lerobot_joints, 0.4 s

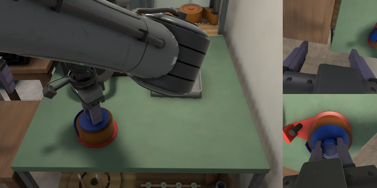R joints 35 46 -59 94 -78 -36 173, 397 -273 854, 0 0 -100, -76 -65 0, 32. L joints 10 -7 -38 101 1 -113 37, 392 -27 970, 0 0 -100, 0 -100 0, 94. Torso joints 550. Camera -97 -463 1397, 73 7 -68, 4 -100 -6
{"right_j1.pos": 34.6, "right_j2.pos": 46.2, "right_j3.pos": -58.8, "right_j4.pos": 94.3, "right_j5.pos": -77.8, "right_j6.pos": -35.6, "right_j7.pos": 172.9, "right_grip.pos": 34, "left_j1.pos": 9.7, "left_j2.pos": -7.0, "left_j3.pos": -37.7, "left_j4.pos": 100.9, "left_j5.pos": 1.1, "left_j6.pos": -112.9, "left_j7.pos": 37.2, "left_grip.pos": 100, "t1.pos": 550.1}

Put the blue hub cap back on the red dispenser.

{"right_j1.pos": 31.9, "right_j2.pos": 45.3, "right_j3.pos": -54.9, "right_j4.pos": 93.6, "right_j5.pos": -78.9, "right_j6.pos": -37.4, "right_j7.pos": 172.6, "right_grip.pos": 49, "left_j1.pos": 9.6, "left_j2.pos": -7.0, "left_j3.pos": -37.7, "left_j4.pos": 100.9, "left_j5.pos": 1.1, "left_j6.pos": -112.7, "left_j7.pos": 37.3, "left_grip.pos": 100, "t1.pos": 551.0}
